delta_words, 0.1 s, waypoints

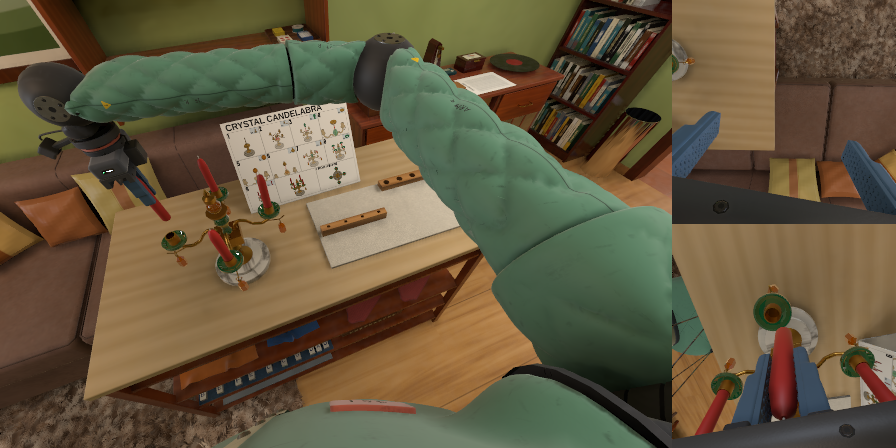R -405 389 404, 4 100 1, -39 1 92, 19. L -716 153 288, 0 100 0, -99 0 -17, 110. Base. Head -9 50. Camera 710, -2 78 63, 100 3 0

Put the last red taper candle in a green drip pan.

R left 12 down 11 near 17 tipaway 0 close 19 L left 1 up 1 near 1 tipaway 0 B500500500 E502500
